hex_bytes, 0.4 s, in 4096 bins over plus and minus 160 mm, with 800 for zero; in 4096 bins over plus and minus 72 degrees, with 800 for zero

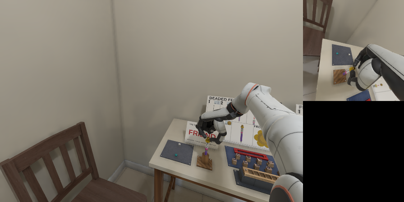R 283 394 553, 1 100 1, -55 0 84, 6, tips 25 47 154, 25 87 157, 9 62 105, -14 57 94, -31 55 85. Base. Camera 540, 0 32 95, 100 0 0

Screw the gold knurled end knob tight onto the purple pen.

80D81780280780343FF59800800800800800800800800800800800800800800800800800800
